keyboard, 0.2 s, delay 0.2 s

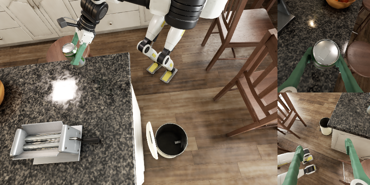R -218 479 773, 37 73 -58, -83 -1 -55, 124. L -357 526 454, -64 72 -27, -38 0 92, 63. Camera 1566, -10 90 43, 99 11 0

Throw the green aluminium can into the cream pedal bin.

L> d38 r1 s21 x2
